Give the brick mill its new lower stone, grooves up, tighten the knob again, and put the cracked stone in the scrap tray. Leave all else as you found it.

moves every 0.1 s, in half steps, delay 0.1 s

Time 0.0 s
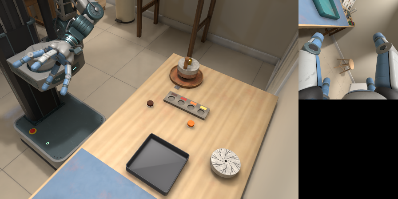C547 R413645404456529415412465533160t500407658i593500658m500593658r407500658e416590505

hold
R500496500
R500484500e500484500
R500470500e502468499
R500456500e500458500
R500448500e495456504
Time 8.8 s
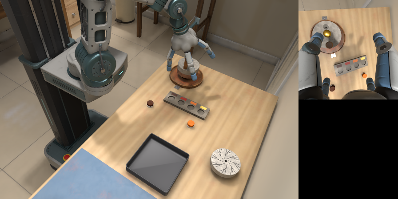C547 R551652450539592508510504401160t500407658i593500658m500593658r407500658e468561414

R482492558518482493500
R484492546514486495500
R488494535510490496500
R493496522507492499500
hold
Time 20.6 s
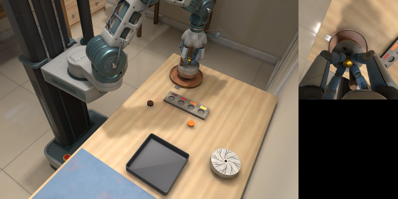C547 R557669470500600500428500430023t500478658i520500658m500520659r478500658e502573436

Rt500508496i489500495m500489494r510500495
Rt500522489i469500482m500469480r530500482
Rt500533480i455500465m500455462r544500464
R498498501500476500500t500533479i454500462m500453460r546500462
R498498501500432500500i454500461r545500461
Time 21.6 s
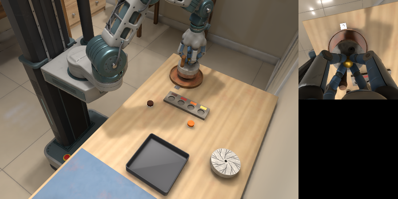C547 R558669470501600500524500403018t500481656i518500657m500518658r481500657e502573436

R497498500500382500500
R496498501501382502500
R496498501500382503500
R496498501498382501500
R496498501500384500500
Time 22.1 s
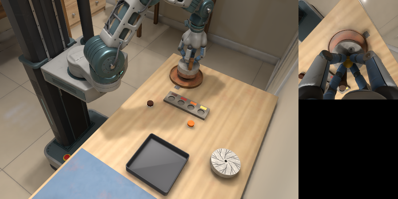C547 R558669471501600500596499473018t500481656i518500657m500518658r481500657e502574436

R497498500501384502500
R496498498500382503500
R496498498498382501500
R496498498498384501500e499508498
R496498498498384501500i452501458r547501459
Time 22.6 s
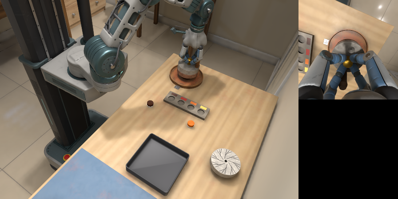C547 R558669471500600501572500569018t500481656i518500657m500518658r481500657e502574435

R496498498500382500500
R496498498500382500500
R497498497497384500500
R499498498497384500500
R499498498500384500500i452501458r547501459
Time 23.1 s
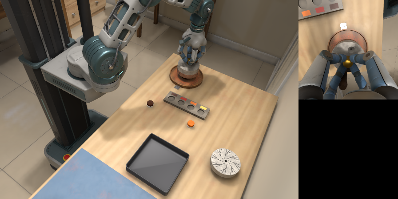C547 R557669471500600500476500597018t500481656i518500657m500518658r481500657e502574436

R499498498500384500500i452501458r547501459
R499498498499384498500i452501458r546501459
R499498498499384498500i452501458r547501459e497508500
R499498498500384500500i452501458r546501459
R499498498500384500500i452501458r546502459
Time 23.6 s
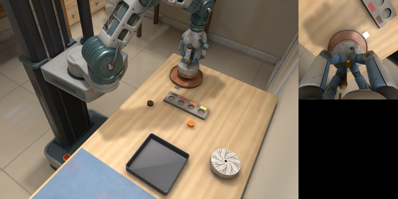C547 R557669471499600500404499527018t500481656i518500657m500517658r481500657e502575435

R500498500499384498500i452502458r547502459
R500498500500410497500i452502457r546502459
R500498500502454499500t500532479i454502461m499454461r544502463
Rt500529482i457502466m499458466r541502468
Ri457502466m499457466r541502468
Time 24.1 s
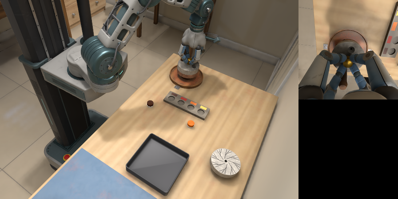C547 R557669470500600499406500466018t500481656i518500657m500518658r481500657e502575435

Rt500532478i454502460m499454460r545502462
Rt500534477i452502457m499452457r547502459
Ri452502457r546502459
Ri452502457r546502459
R500496500i452502457r546502459
Ri452502457m499452458r546502460
Ri452502457m499452458r546502460
Ri452502457m499452458r546502460
Ri452502457r546502459
Rt500526484i461502471m499461471r538502472
Rt500509496i485501493m500485493r514501493
R500496500500504500500t500499500i501500500m500501500r499500500
R500496500500506500500t500497500i503500500m500503500r497500500
R500498500500516500500t500496499i504500499m500504499r496500499
R500500500500552500500t500491500i509500499m500511499r491500499
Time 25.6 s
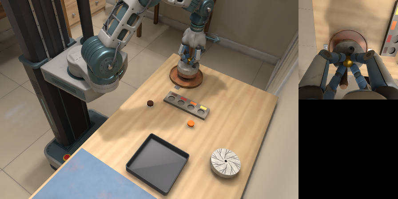C547 R557668471500600499403500476027t500476656i523500657m500522658r477500657e502575435

R500500500500590500500t500493501i508500500m500510499r492500500
R500500500500610500500t500496501m500506500
R497500500500614500500
R497500500500614500500e499504498
R500500503500612500500
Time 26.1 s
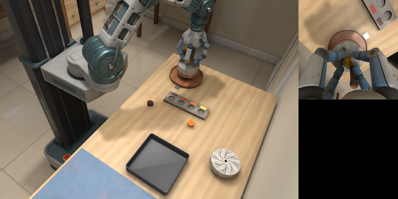C547 R557668470500600500420500560040t500470657i530500657m500530657r470500657e502574435

R501500502500614500500
R503500503500614500500
R501500502500614500500
R503500500500614500500
R502500499500614500500
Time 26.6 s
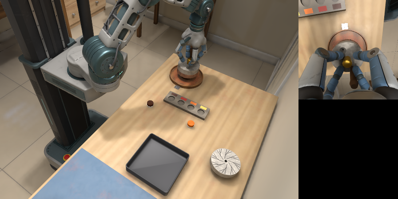C547 R557668471500600500510500599041t500470657i530500657m500530658r470500657e502574435

R502500499500616500500e497504497
R502500499500616500500
R502500496500616500500
R502500496501614502500m500499499
R502500496501614502500m500498499
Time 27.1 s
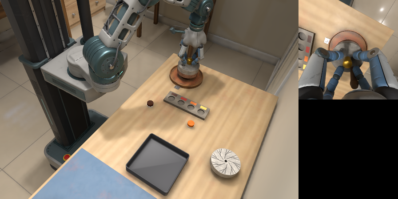C547 R557668471500600500591500542042t500470657i530500657m500531658r470500657e502574435

R500500497500614500500
R500500497500616500500
R497500497500616500500m500497499
R499500496500614500500e497502497
R497500497500614500500
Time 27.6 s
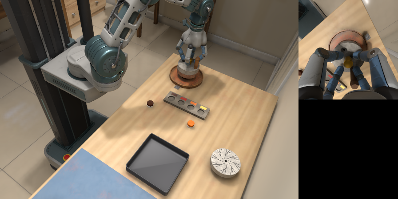C547 R557668471500600500582500443041t500470657i530500657m500530657r470500657e502573436

R497500497500614500500
R499500498502614499500m500498500
R499500498502614499500m500498500
R497500500500616500500
R496500501500614500500
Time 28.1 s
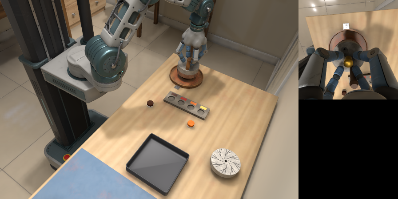C547 R557668471501600500492500400039t500470657i530500657m500529657r470500657e502573436

R497500500500614500500e500504500
R497500500500606500500
R497500500500568500500
R497500503500526500500m500501500
hold
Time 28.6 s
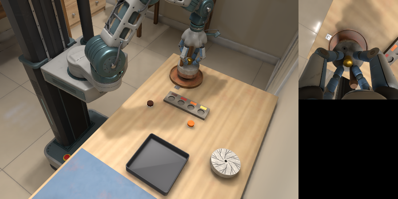C547 R557668471500600500428500430039t500470657i530500657m500528657r470500657e502573436

hold
Rm500502500
Rt500504500i496500500m500496500r504500500
hold
Rt500504500i496500500r504500500
Rt500504500i496500500m500495500r505500500
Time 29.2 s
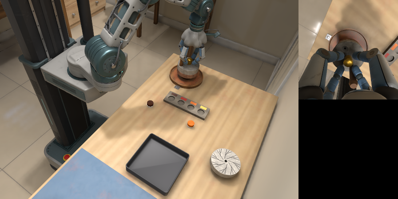C547 R557668471500600500429500430034t500474657i527500657m500527657r473500657e502573436

Rt500504500i496500500m500495500
Rt500504500i496500500m500494500r505500500
Rt500505500i496500500m500494499r505500500
Rt500499500i498500500m500493499r505500500
Ri501500500m500493499r505500500
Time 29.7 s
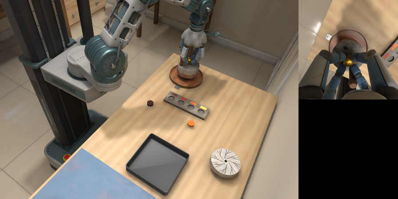C547 R557668471500600500429500430024t500478658i522500658m500522658r480500657e502573436

Rt500502499i498500499m500498499r501500499
Rt500516493i478500489m500479489r520500489
Rt500528484i460500474m500462473r537500473
Rt500535476i452500459m500453458r547500459
hold
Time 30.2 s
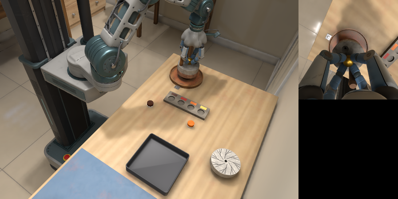C547 R557669471500600500429500430018t500480657i520500657m500517657r483500656e502573436

R500500500500476500500t500533477i453500460m500455460r545500460
R500498500500432500500
R500498500500398500500t500530480i456500465m500458466r541500466
R501498502500386500500t500533477i453500459m500455460r544500460
R500498503500384500500
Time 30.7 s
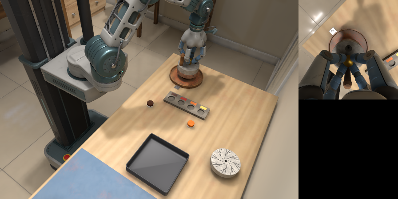C547 R557669470500600500474500403018t500480656i520500657m500517657r483500656e502573436

R500498503500384500500
R500498503500384500500r544500461
R498498504501384502500e499506496
R498498504501384502500
R498498504500384500500
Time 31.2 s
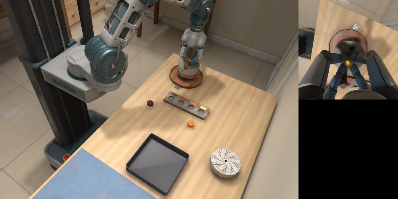C547 R557669470500600500570500429017t500481656i520500657m500517657r483500656e502573435

R497498505500384500500
R495498504498384501500
R495498504500382503500
R494498505500382503500
R493498504500382500500
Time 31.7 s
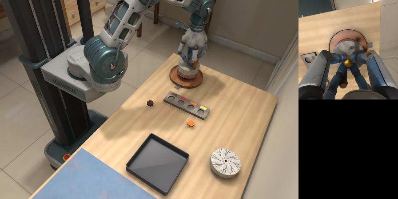C547 R558669470500600501597500525017t500481656i520500657m500517657r483500656e502573435

R493498504500384500500e496504498
R493498504498384501500e497506500
R491498502498384501500e503506503
R493498501498384501500e497500500
R493498501498384501500
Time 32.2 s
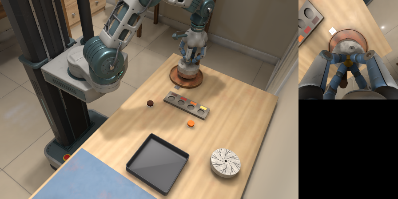C547 R558668471500600501527499596017t500481656i520500657m500517657r483500656e502574435

R493498501498382501500
R492498499498384501500
R493498498499384498500
R493498498499384498500
R495498497500384500500
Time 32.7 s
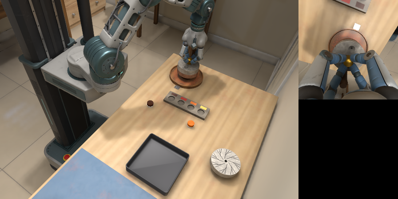C547 R558668471500600500430500571017t500480656i520500657m500517657r483500656e502574436

R496498498498384501500
R496498498500384500500e497508497
R497498497500386500500
R497498497502410499500
R499498498500454500500
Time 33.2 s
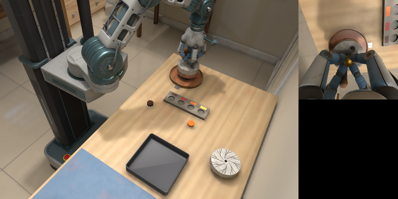C547 R557668471500600500403499477017t500481656i520500657m500517657r483500656e502575435

hold
Rt500530480i456501464m500459466r541501467
Rt500533478i452501459m500455461r544501462
Ri452501459r544501462
Rt500533477i452501458r544501461
Rt500518490i472501483m500474484r526501484
R499498498502502499500t500500501i501500500m500501500r500500501
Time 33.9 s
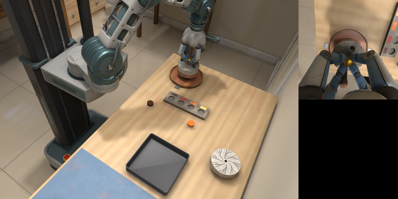C547 R557668471500600499406499466018t500480656i520500657m500517657r483500656e502575435

R499498498502506499500t500498500i502500500m500502500r498500500
R499500498500508500500t500496500i504500500m500504500r496500500
R500500500498532501500t500492499i507500499m500510499r490500499
R500500500500572500500t500491500i507500500m500510500r488500500
R500500500500602500500t500495500r491500500
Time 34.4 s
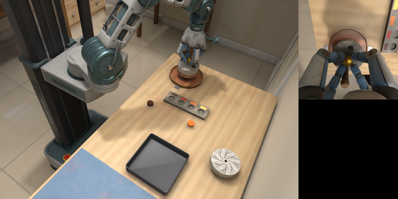C547 R557668471500600500400500492037t500471657i528500657m500527657r473500657e502575435

R500500500500612500500t500499501i502500501m500503501r497500501
R500500500500614500500
R500500500500614500500
R501500502500614500500
R503500503500614500500e499504498
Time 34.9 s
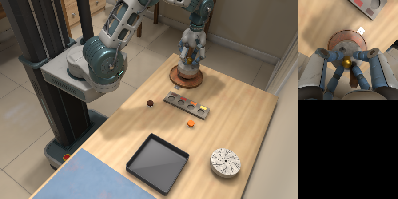C547 R557668471500600500442500581041t500470658i530500658m500530658r470500658e502574435

R501500502500614500500
R502500499500614500500
R503500500500614500500
R503500500500616500500
R503500497500616500500m500498499
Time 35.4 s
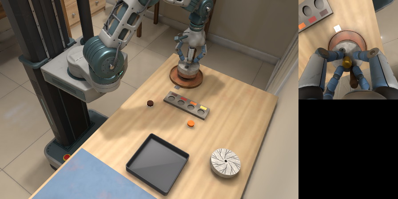C547 R557668471500600500540500592042t500470658i530500658m500531658r470500658e501574435

R503500497501614502500
R503500497501614502500e502504496
R502500496500616500500
R499500496500616500500
R500502497500614500500m500497500
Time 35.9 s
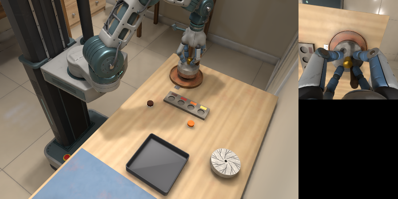C547 R557668471500600500599500512042t500470658i530500658m500531658r470500658e502574436

R500502497500614500500m500497499
R499500496500614500500
R497500497503614500500
R499500498502616499500e497504497
R499500498500616500500
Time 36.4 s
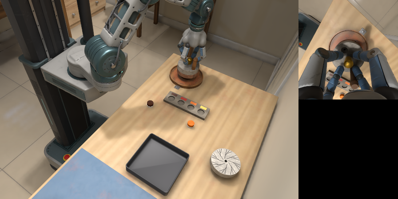C547 R557668471501600500561500421040t500470658i530500658m500529657r470500658e502573436

R496500498500614500500
R497500500500614500500m500499500
R497500500500614500500
R497500500500614500500
R497500500500614500500m500500501
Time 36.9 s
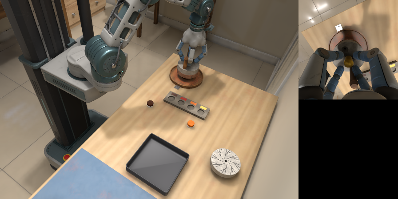C547 R557668471500600500463500407039t500470658i530500658m500528657r470500658e502573436

R497500500500590500500m500501501
R498500501500546500500
hold
Rm500502500
hold
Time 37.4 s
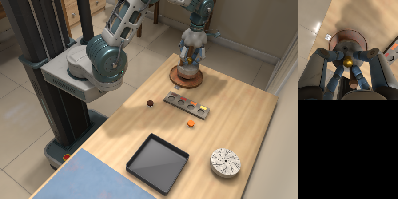C547 R557668471500600500428500430039t500470658i530500658m500528657r470500658e502572436

Rt500505500i494500500m500495500r506500500
Rm500496500
Rt500505500i494500500m500495500r506500500
Rt500505500i494500500m500494500r506500500
Rt500505500i494500500r506500500
Rt500505500i494500500m500494500r506500500
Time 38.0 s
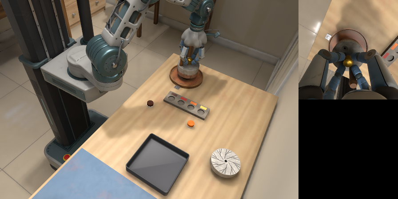C547 R557668471500600500429500430028t500477658i522500658m500525658r478500658e502572436

Rt500500499i500500499m500493499r506500499
Ri500500499m500492499r501500499
Rt500500499m500495499
Rt500515493i476500488m500480489r521500488
Rt500528485i459500473m500463474r540500473
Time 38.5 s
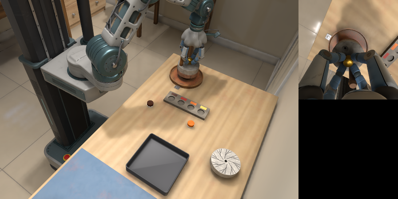C547 R557668471500600500429500430023t500478657i522500658m500519659r480500658e502572436

Rt500535476i450500457m500453458r549500457
R498500501500492500500r548500458
R498498501500454500500m500454459
R498498501500410500500t500533477
R498498501500388500500e497508497
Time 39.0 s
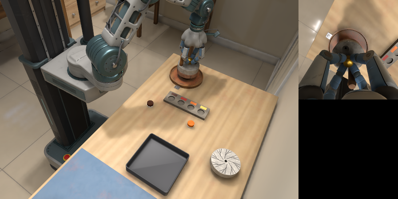C547 R557669471500600500446500416018t500480656i520500657m500517657r483500657e502572436

R498498501502384499500
R500498503502384499500
R500498503500382500500
R498498504500382500500
R498498504501382502500
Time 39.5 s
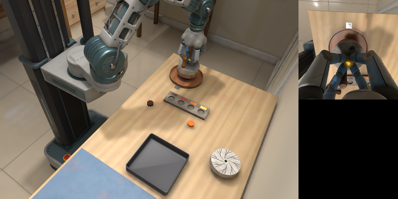C547 R557669470501600499545499411018t500481656i520500657m500518657r483500657e502573436

R497498503501382502500
R495498504501382502500
R495498504501382502500
R495498504500382503500e497506497
R495498504498382501500
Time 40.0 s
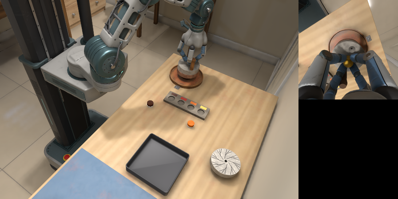C547 R558669470501600501600499494018t500481656i520500657m500518657r483500657e502574435

R494498502500382500500
R494498502500382503500
R494498502498384501500
R494498502498384501500t500532478i451499458r548499458
R493498501498382501500i451499458r548499458
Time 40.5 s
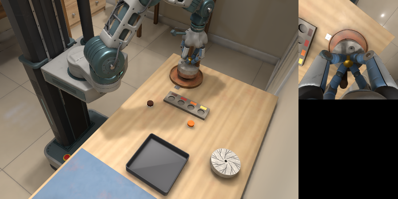C547 R558669471500600501556499583018t500481656i520500657m500517657r483500657e502574435

R493498501498382501500i451499458r548499458
R493498501498382501500i451499458r548499458
R494498500498382501500i451499458r548499458e496504498
R494498500498382501500i451498458r548498458
R494498500499384498500i451498457r548498458
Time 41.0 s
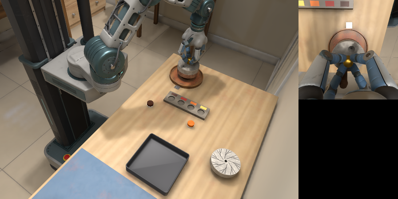C547 R558668471500600500455499589018t500480656i519500657m500517657r483500657e502575435

R496498498499384498500i451498457r548498458
R496498498500382500500i451498457r548498458
R496498498500382500500i451498457r548498458
R497498500499384498500i451498457r548498458
R497498500499392498500i451498458r548498458
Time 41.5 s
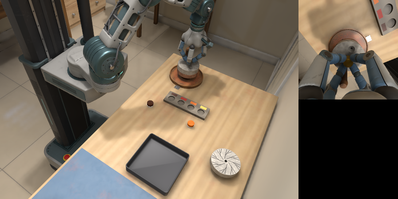C547 R557668471500600500400500506018t500480656i520500657m500517657r483500657e502574436

R499498498500430500500i451498458r548498458
R499498498500472500500i451498458r548498458
Ri451498458r548498458
Ri451498457r548498458
Ri451498457r548498458
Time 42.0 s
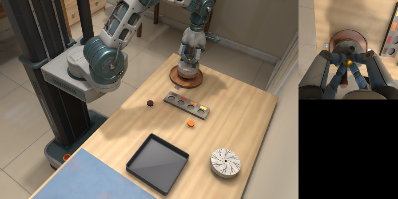C547 R557668471500600499406499466018t500480656i520500657m500517657r483500657e502574436

Rt500518491i471498483m500473483r528498483
R500498500502502499500t500501500i500500501m500501500r501500500
R500498500502504499500t500498500i502500500m500502500r498500500
R499500498500506500500t500496499i504500499m500504499r496500499
R499500498500530500500t500492499i508500498m500510499r490500499e497504497
R500500500500570500500t500490500i508500499m500510499r488500499
R500500500500600500500t500495501i505500500m500507500r492500500
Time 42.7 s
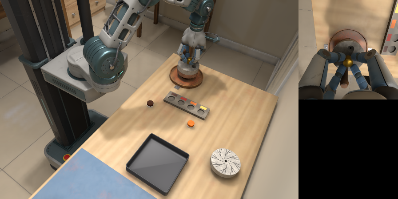C547 R557668471500600500400500491037t500471656i528500657m500527657r473500657e501575435

R501500502500610500500r497500500
R500500500500610500500t500501501r500500501
R500498500500610500500
R501500504500610500500e499506498
R503500503500610500500
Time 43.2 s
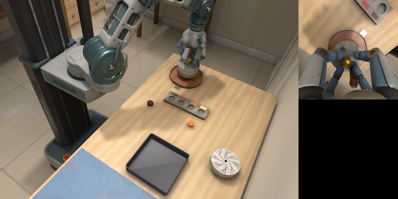C547 R557668471500600500431500572041t500470657i530500657m500530657r470500658e502574435

R500500500500610500500m500500501
R503500500500612500500
R504500502500612500500m500499501
R503500500500610500500
R503500497500610500500m500499500
